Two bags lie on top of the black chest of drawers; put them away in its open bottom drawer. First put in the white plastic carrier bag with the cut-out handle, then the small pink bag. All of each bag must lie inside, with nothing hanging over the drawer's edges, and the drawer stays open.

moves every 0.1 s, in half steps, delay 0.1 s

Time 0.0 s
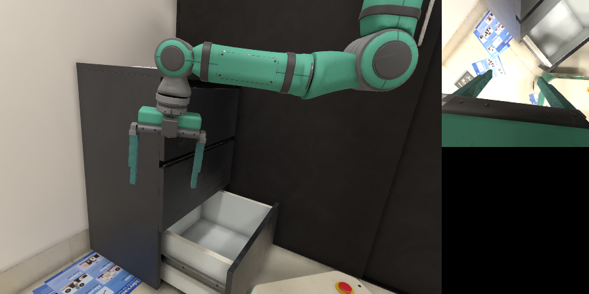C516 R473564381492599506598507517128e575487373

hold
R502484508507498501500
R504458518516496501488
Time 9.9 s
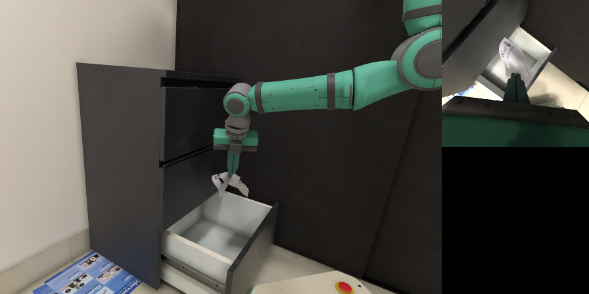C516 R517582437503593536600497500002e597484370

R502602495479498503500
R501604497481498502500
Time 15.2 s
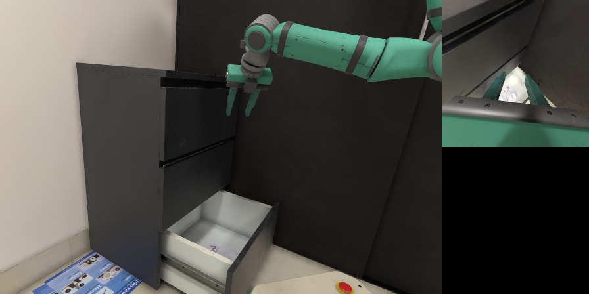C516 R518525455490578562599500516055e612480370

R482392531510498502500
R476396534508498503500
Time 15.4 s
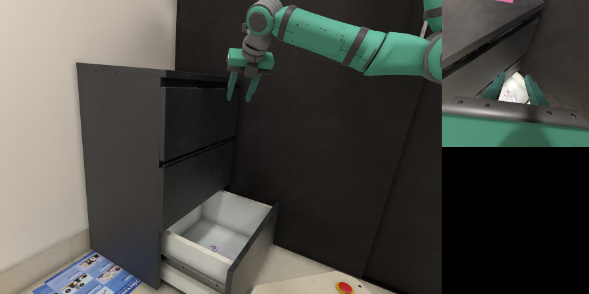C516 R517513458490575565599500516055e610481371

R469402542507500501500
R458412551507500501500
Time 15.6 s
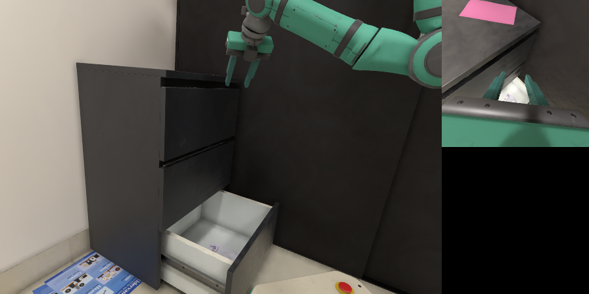C516 R514501461488573567598501517055e604482372

R446426559
R441440566504500500500
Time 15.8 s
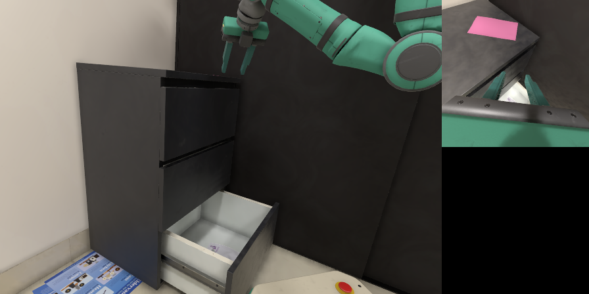C516 R510491467487572569598500518055e593485375

R432458571
R427474575502498499500
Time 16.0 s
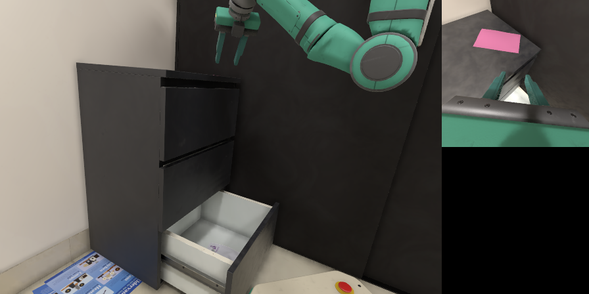C516 R503485474487571569598500518055e578487377

R426492580500498500500
R429506583
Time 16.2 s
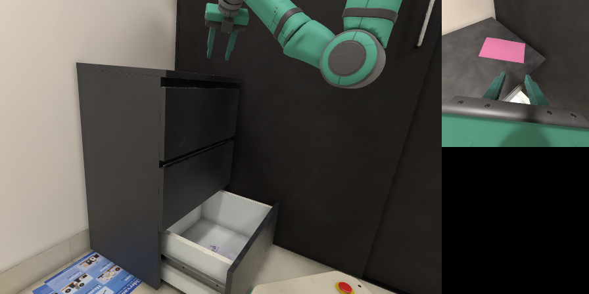C516 R495482482487571569598500519055e564486380

R434522581500500500500e412480525
R443534574e430480521
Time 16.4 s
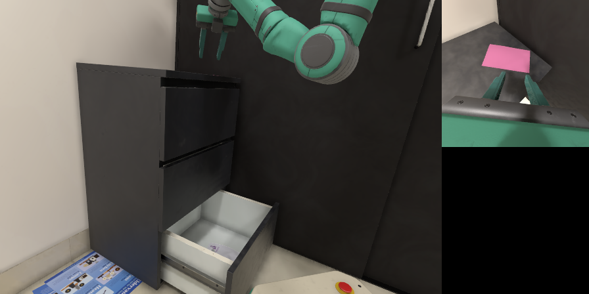C516 R487482491487571569598500519055e553484383

R459538558
R479534539
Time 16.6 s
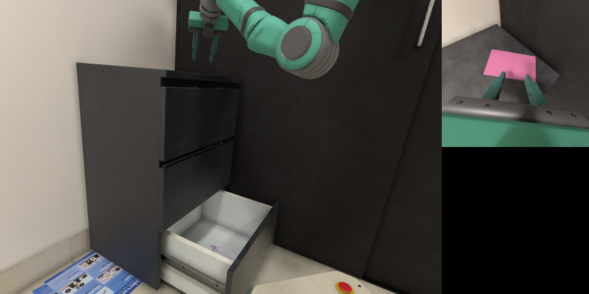C516 R480486499487572569598500519055e544482386

R491522518
hold
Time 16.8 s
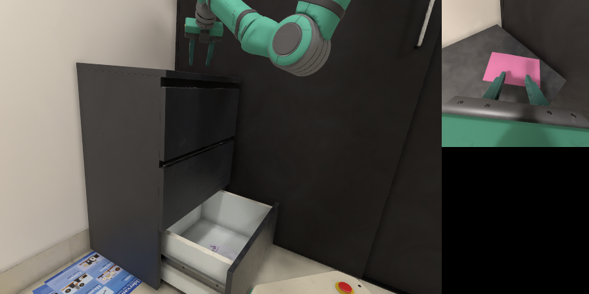C516 R478489504487571569598500519055e541481387

hold
hold
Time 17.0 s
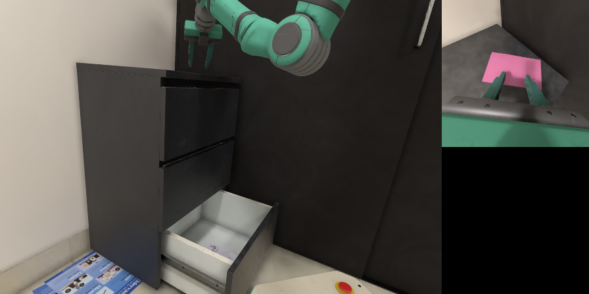C516 R477490505487571569598500519055e542481387

R498512496
R496522495
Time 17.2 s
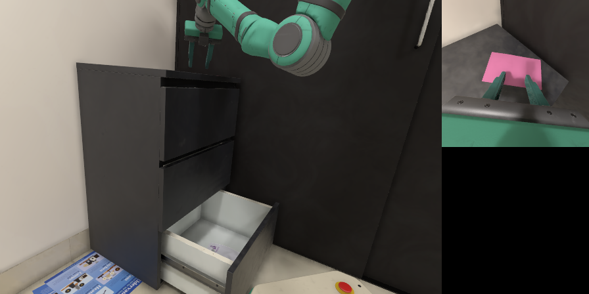C516 R477490505487571569598500519055e542481387

R496526497
R500524500
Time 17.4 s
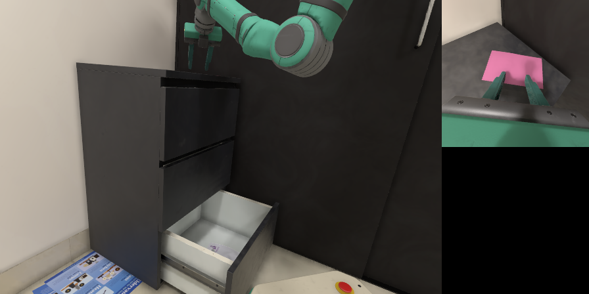C516 R477493504487571569598500519055e543481387

R502518499
R500510500
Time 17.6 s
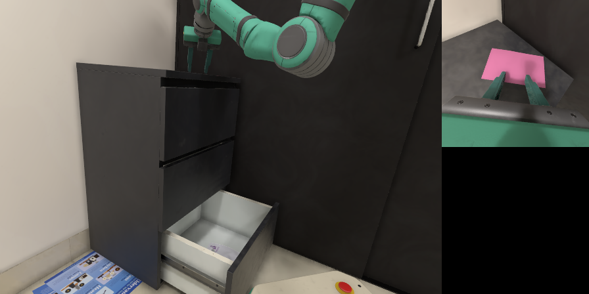C516 R477495504487571569598500519055e544482387

R500508500
R500508500498500501492
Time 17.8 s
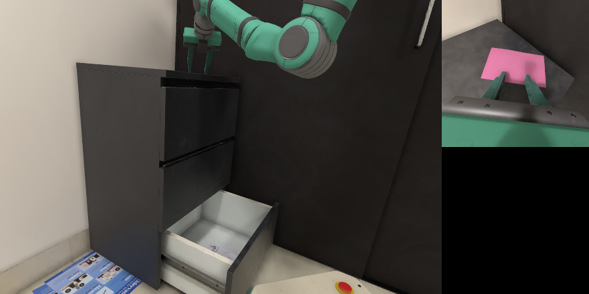C516 R477496504487571570598500519055e545482386

hold
hold
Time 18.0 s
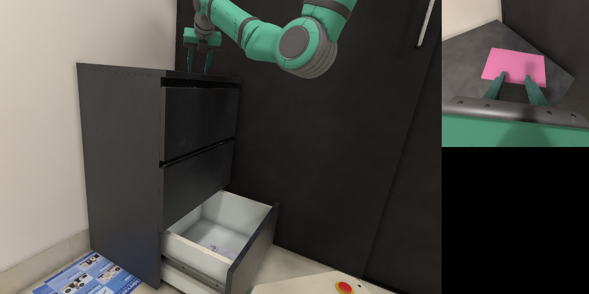C516 R477496504486571570598500519055e545482386

hold
R500508500
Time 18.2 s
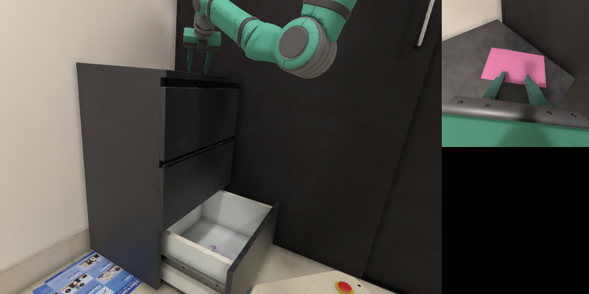C516 R477496504487571570598500519047e545482387

R502508499497500499492
R503508501
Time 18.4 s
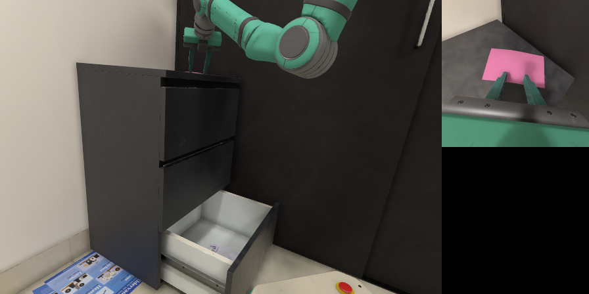C516 R477496504487571570598500518039e545482386

R498508501498500501492
hold
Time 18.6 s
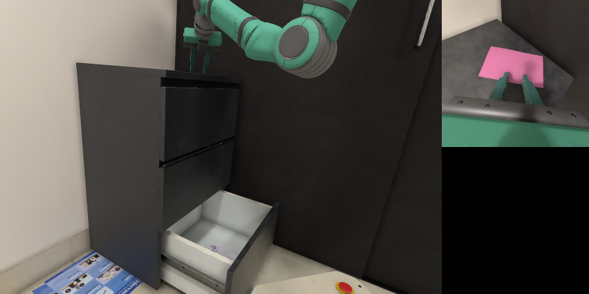C516 R477496504487571569598500519031e545482386

R497508499498500501492
hold
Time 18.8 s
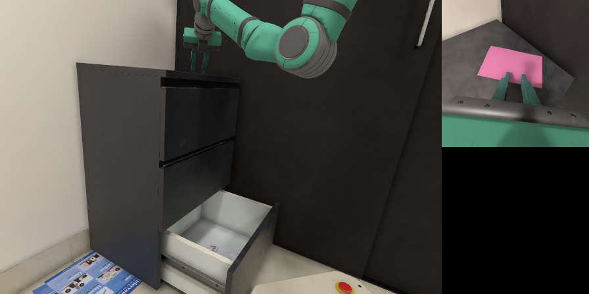C516 R477496504487571570598500518023e545482386

R500508500497500499492
R502508499
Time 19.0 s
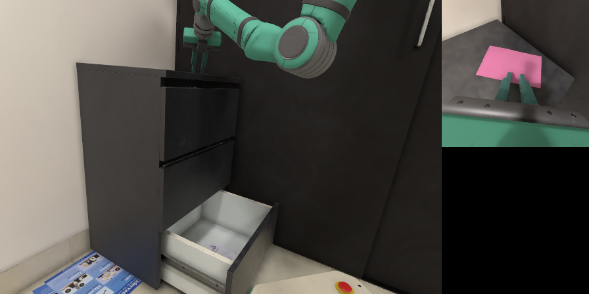C516 R477496504487571570598500518015e545482387

R502508499498500501493
hold
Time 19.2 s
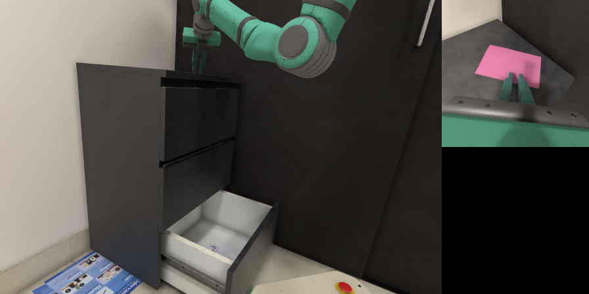C516 R477496504487571569598500519007e544482386

R501508502498500501497
hold
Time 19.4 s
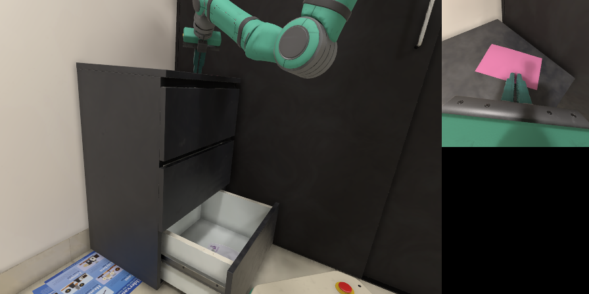C516 R477496504487571570598500519000e545482386

R504508503
hold
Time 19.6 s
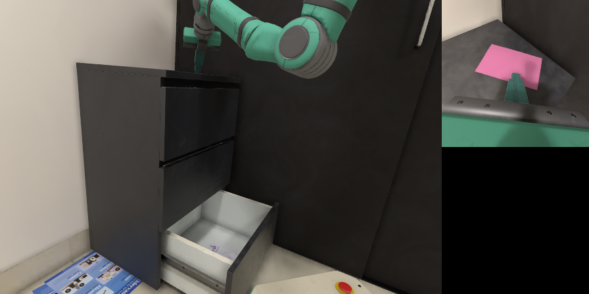C516 R477496504486571569598501519000e545482386

hold
R501508502499500498500
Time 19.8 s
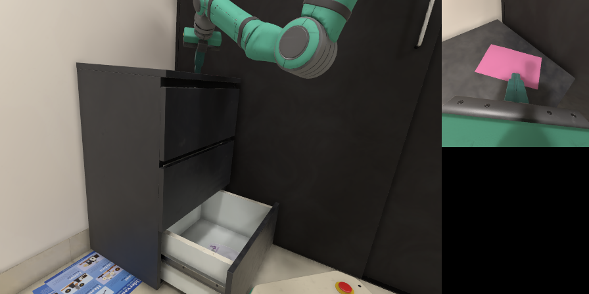C516 R477496504486571569598501519000e545482386

hold
hold
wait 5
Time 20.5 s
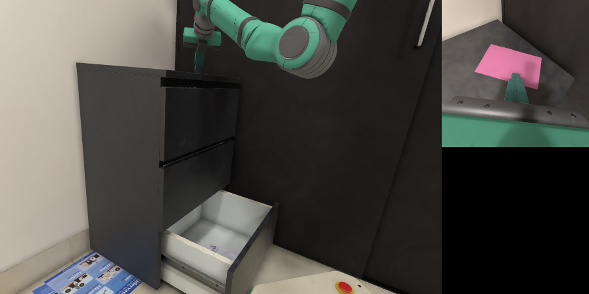C516 R477496504487571570598500519000e545482386

hold
hold
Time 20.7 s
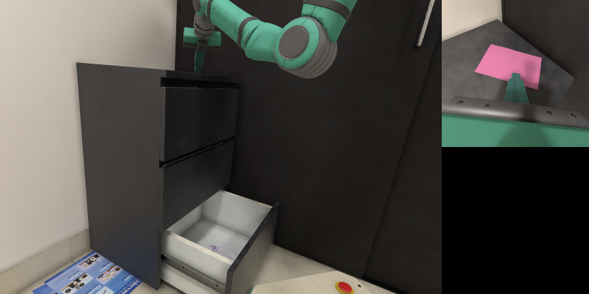C516 R477496504487571570598500519000e545482386

R502508499
hold
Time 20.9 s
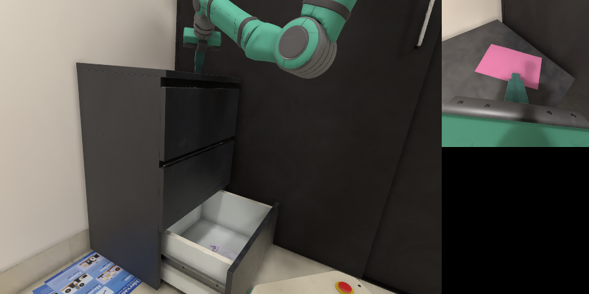C516 R477496504487571570598500519000e545482387

R503508501
R500508500
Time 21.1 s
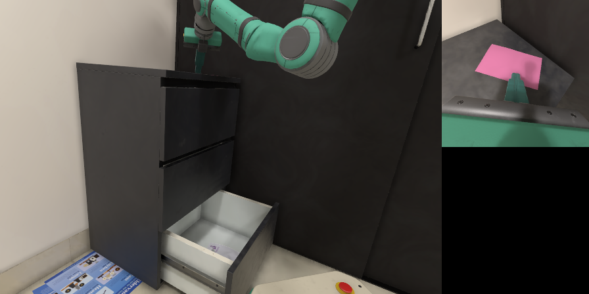C516 R477496504487570570598500519000e545482386

R498508501
hold
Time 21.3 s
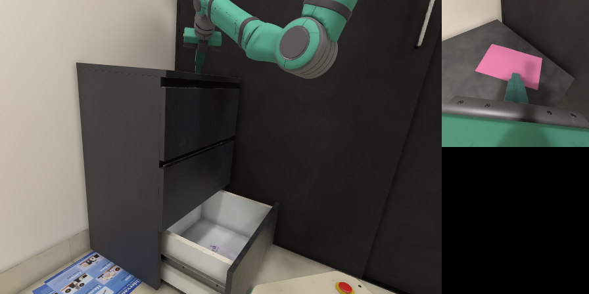C516 R477496504487571570598500519000e545482386

R500508500
hold
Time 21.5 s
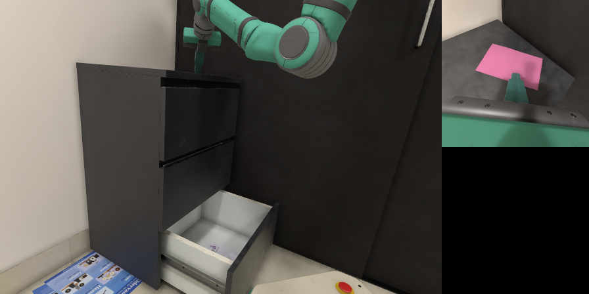C516 R477496504486570570598500519000e545482386

R503508501
hold
R504508503
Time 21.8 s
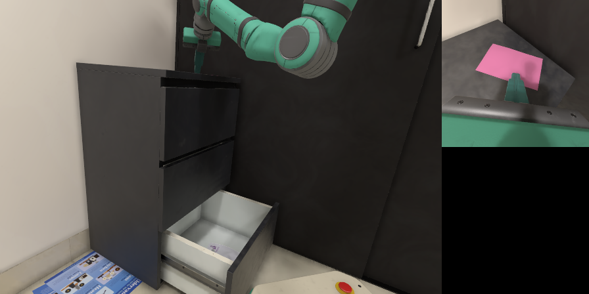C516 R476496504486570570598500519000e545482386

hold
hold
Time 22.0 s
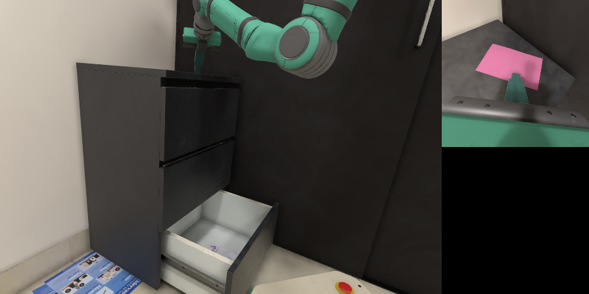C516 R477496504486570570598500519000e545482386

hold
R502508499
hold
R503508501
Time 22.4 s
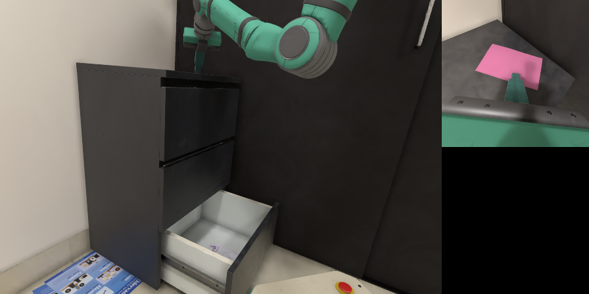C516 R477496504486570570598500519000e545482386

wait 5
R497490508497502499540
R490474516499506498540
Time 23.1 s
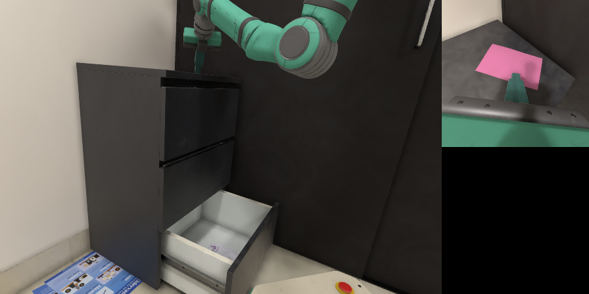C516 R477496504486570570598500519000e545482386

R483470519500508500540
R482478518500508500517
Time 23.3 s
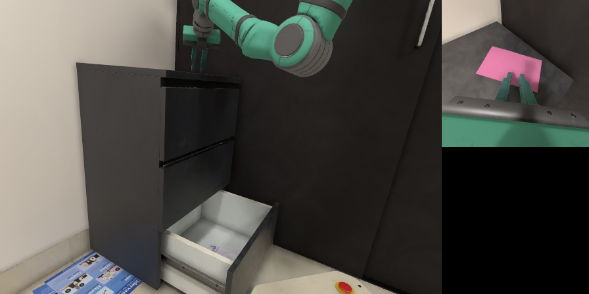C516 R476493506488571570599500517037e541481388

R488488512
R495496504
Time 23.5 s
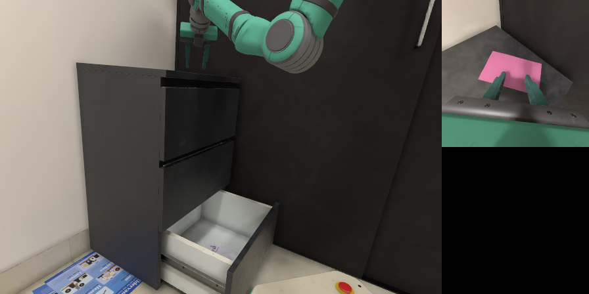C516 R474491508490571570599500514054e537479389

hold
hold
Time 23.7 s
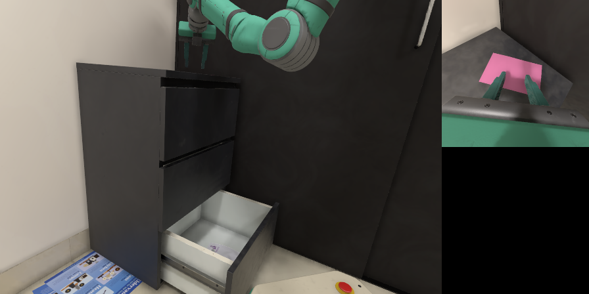C516 R473490508491571570599500513054e536479390

R497512499
R495522498
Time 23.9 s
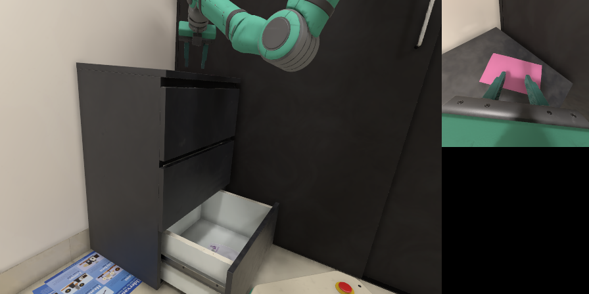C516 R473490508490571570599500513054e536479390

R495524498e505502491
R497522499e505502491
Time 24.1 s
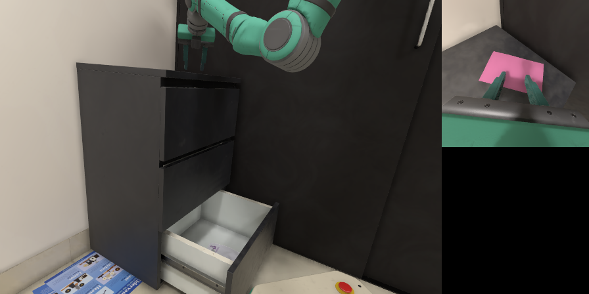C516 R472493508491571570599500513054e537479389

R500518500e506502495
R500514500
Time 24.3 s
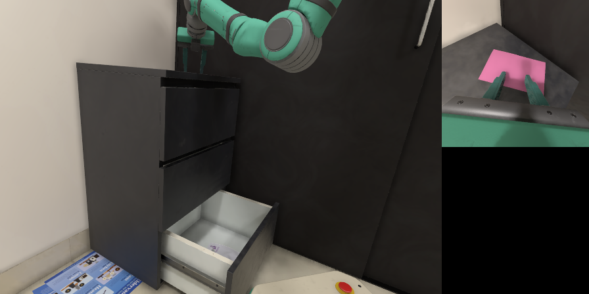C516 R472496508490571570599500513054e537479388

hold
hold
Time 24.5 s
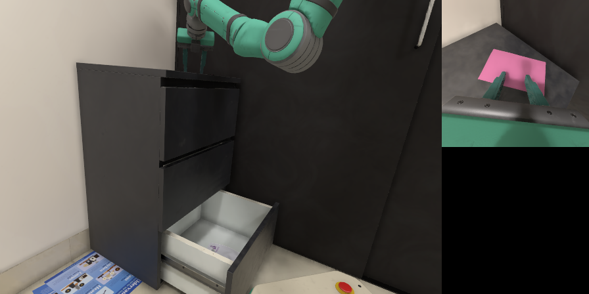C516 R472496508491570571599500513054e537479388

R500510500498500501492
hold
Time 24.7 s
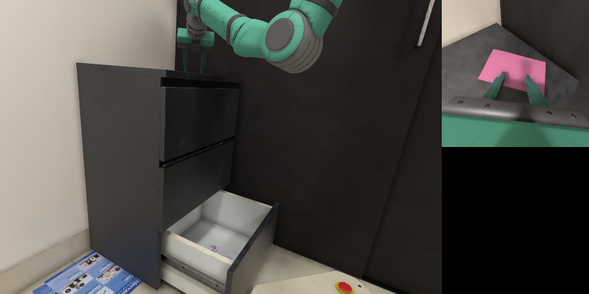C516 R472496508491570571599500513052e537479388

R500510500498500501492
hold
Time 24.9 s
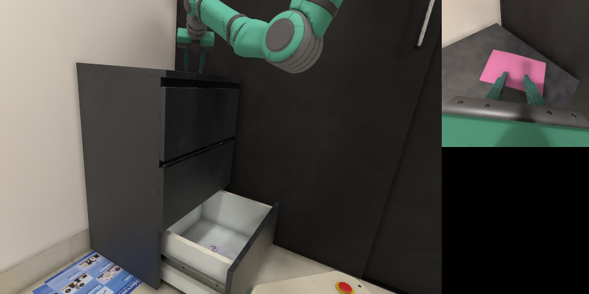C516 R472496508490570571599500513039e538480388

R502510499497500499492
hold
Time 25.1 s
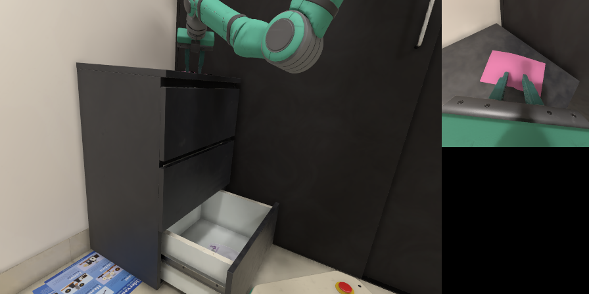C516 R472496508490570571599500513031e538480388

R500510500497500499492
hold
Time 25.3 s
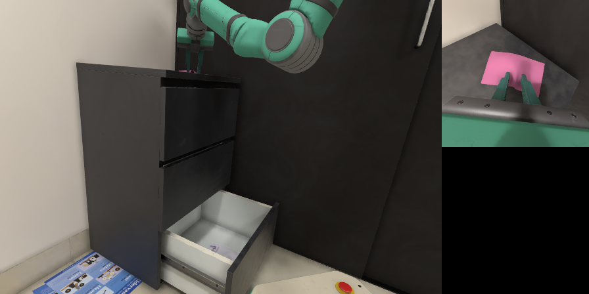C516 R472496508491570571599500513023e538480388

R500510500498500501492
hold
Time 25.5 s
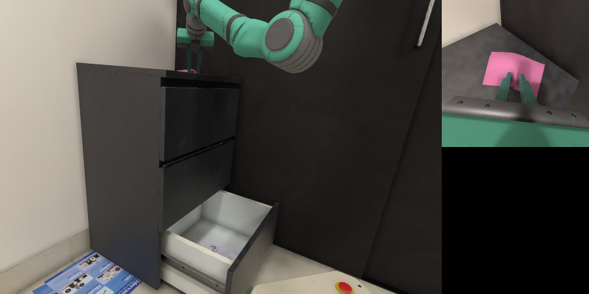C516 R472496508491570571599500513016e537479388

R502510499497498499493
hold
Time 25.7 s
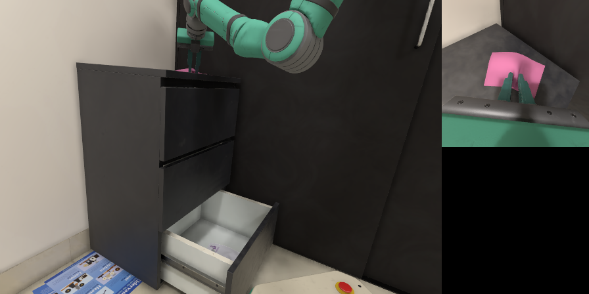C516 R472496508490570571599500513011e538480388

R503510501497500499496
hold
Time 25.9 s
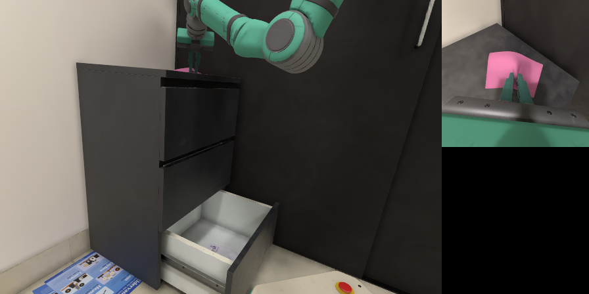C516 R472496508490570571599500514009e538480388

hold
hold
R503510501497500499496
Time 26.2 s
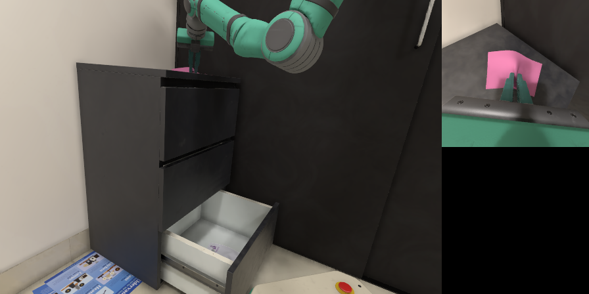C516 R472496508490570571599500514009e538480388

hold
R503510501497500499497
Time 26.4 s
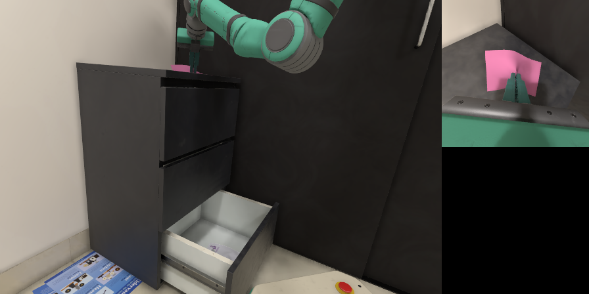C516 R472496508490570571599500514003e538480388

hold
hold
